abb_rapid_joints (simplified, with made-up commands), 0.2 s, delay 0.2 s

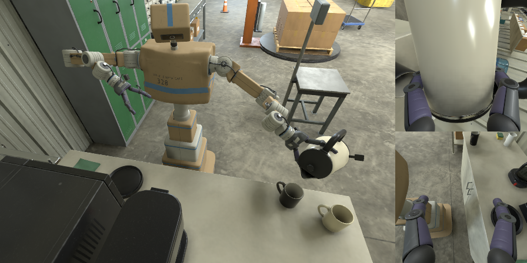R joints 111 56 -84 130 -45 21 -170, 333 -93 1187, 12 76 -64, 99 -13 3, 126, tips 0 -74 146, 0 74 147. L joints 43 59 -17 83 -26 -84 -80, 487 726 1134, 33 84 -43, -6 47 88, 119, tips 0 63 148, 0 -73 145. Torso joints 552. Camera 1060 368 1780, -69 -17 -70, -21 98 -2
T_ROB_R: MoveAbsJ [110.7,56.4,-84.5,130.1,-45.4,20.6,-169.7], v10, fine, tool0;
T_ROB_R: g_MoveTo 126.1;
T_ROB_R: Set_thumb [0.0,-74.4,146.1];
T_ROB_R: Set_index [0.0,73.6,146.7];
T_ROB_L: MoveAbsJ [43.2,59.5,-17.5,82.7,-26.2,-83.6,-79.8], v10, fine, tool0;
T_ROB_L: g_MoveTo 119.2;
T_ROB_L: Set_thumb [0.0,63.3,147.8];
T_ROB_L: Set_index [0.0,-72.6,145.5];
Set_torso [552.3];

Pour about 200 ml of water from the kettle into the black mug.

T_ROB_R: MoveAbsJ [110.6,56.5,-84.5,130.1,-45.4,20.6,-169.8], v10, fine, tool0;
T_ROB_L: MoveAbsJ [44.1,59.8,-18.9,82.8,-26.2,-84.4,-80.4], v30, fine, tool0;
T_ROB_L: g_MoveTo 104.6;
T_ROB_L: Set_thumb [0.0,34.9,148.6];
T_ROB_L: Set_index [0.0,-19.1,148.4];
